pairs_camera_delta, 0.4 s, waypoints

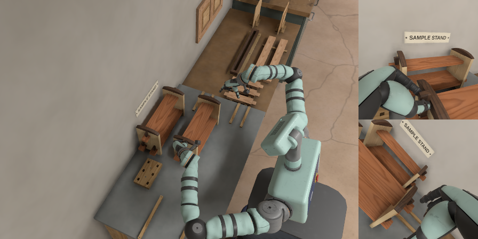R 259 -133 1686, 3 60 80, -91 -32 28, 60, tips 12 -10 103, 13 89 104, 5 36 62. L 21 111 1589, 34 -15 93, 91 31 -28, 0, tips 13 -30 105, 14 -48 106, 5 -37 55. Base. Camera 2363, -3 -60 -80

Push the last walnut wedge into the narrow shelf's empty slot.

R: position x=+0 y=+0 z=+0 rotation rx=+0.1 ry=+0.0 rz=+0.0 grip=-1 thumb thumb_x=+0 thumb_y=+1 thumb_z=+0 index index_x=+0 index_y=+0 index_z=+0 middle middle_x=+0 middle_y=+0 middle_z=+0 | L: position x=+0 y=+6 z=+7 rotation rx=+0.3 ry=-0.5 rz=-0.2 grip=-1 thumb thumb_x=+1 thumb_y=-8 thumb_z=-2 index index_x=+1 index_y=+7 index_z=-2 middle middle_x=+0 middle_y=+0 middle_z=+0 | base forward=+0 left=+0 turn_left=+0.0
